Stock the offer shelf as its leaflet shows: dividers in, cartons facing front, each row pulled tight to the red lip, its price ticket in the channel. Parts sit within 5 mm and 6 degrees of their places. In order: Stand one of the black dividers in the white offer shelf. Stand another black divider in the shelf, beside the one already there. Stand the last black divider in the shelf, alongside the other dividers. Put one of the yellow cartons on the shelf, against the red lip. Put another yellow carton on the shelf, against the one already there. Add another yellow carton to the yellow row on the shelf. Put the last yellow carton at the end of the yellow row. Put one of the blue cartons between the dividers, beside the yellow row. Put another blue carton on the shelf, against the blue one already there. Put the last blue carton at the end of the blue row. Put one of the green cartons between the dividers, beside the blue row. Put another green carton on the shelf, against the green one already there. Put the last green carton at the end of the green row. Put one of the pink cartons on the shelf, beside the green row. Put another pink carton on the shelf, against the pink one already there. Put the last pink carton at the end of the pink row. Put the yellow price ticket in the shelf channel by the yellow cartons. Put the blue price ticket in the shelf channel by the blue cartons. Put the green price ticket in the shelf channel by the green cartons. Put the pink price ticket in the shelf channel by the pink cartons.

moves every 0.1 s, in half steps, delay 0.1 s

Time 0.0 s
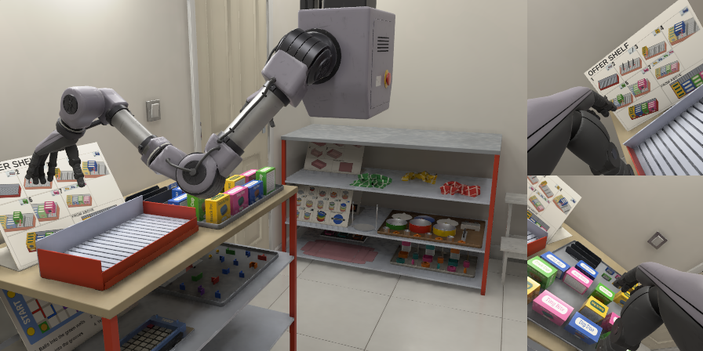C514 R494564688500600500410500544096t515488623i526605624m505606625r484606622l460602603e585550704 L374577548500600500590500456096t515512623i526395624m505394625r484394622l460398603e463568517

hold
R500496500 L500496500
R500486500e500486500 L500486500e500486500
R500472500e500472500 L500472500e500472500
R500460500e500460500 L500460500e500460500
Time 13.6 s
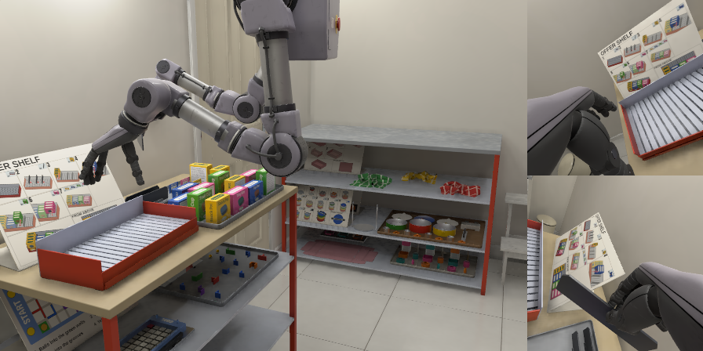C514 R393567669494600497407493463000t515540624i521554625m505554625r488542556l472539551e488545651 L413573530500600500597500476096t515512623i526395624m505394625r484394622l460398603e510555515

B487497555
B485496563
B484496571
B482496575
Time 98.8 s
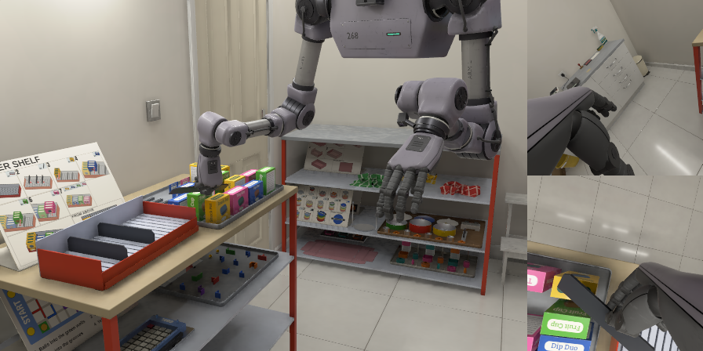C514 R449604626455564562537577448000t515539624i521553625m505552625r488542556l472539551e523550653 L563573473500600500573500569096t515512623i526395624m505394625r484394622l460398603e628555546

R431496463455546479500
R431498463454548483500
R433498463452548487500
R435498464453546491500
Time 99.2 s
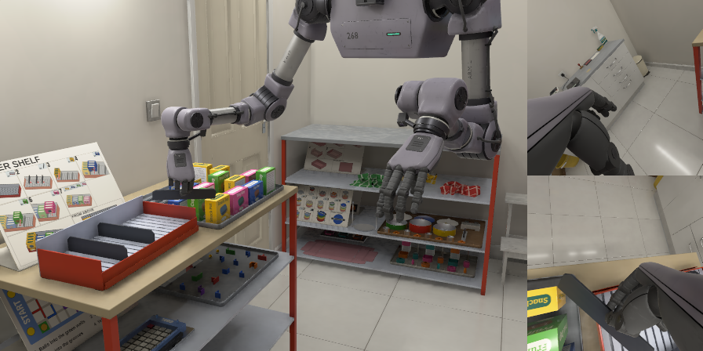C514 R434604616489588547522548415000t515539624i521553625m505552625r488542556l472539551e499540654 L563573473500600500573500569096t515512623i526395624m505394625r484394622l460398603e628555546

R433500465450546496500
R434502467451548500500
R438506468452546504500
R440510468453544508500
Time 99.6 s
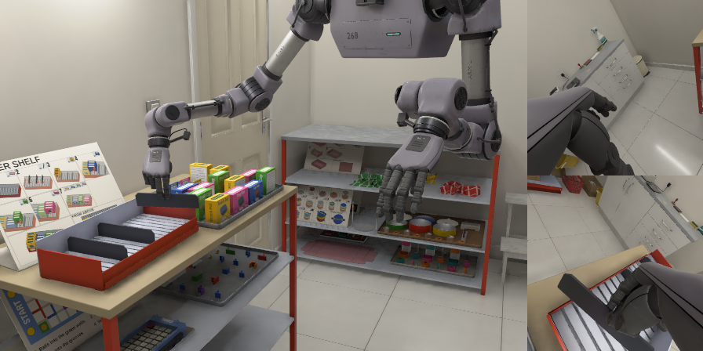C514 R422605607502599516492516402000t515539624i521553625m505551625r488542556l472539551e491535655 L563573473500600500573500569096t515512623i526395624m505394625r484394622l460398603e628555546

R452524475463536510500
R472536485479522506500
R490532492491512504500
R496514499
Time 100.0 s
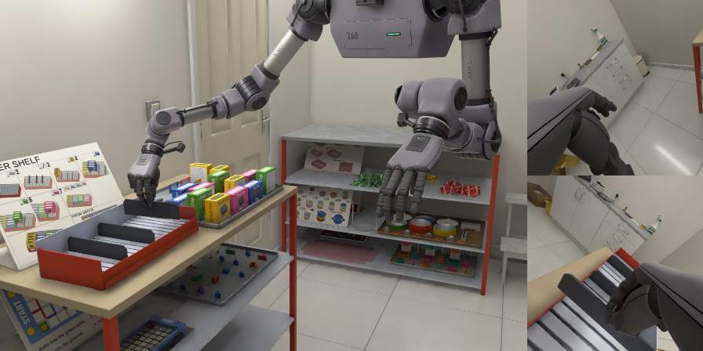C514 R413610601499600493471493405000t515539624i521553625m505551625r488542556l472539551e490535652 L563573473500600500573500569096t515512623i526395624m505394625r484394622l460398603e628555546

hold
hold
R489500504504498507500
R479498508507496513500
